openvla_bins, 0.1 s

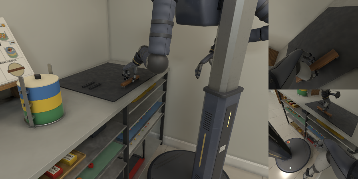R 456 -89 1186, 15 99 3, -97 14 19, 96, tips 15 -12 123, 21 106 124, 4 106 125, -13 107 122, -28 104 102. L -25 -61 1228, -1 92 39, 86 20 -47, 22, tips 15 -27 124, 23 -64 125, 7 -64 125, -10 -40 60, -21 -39 54. Base. Camera 1253, 0 -92 -39

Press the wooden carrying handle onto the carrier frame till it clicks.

128 128 128 128 128 128 255 128 128 128 128 128 128 128 128 128 128 128 128 128 128 128 128 126 127 128 128 128 18 128 128 128 128 128 128 128 128 128 128 128 128 128 128 128 128 128 128
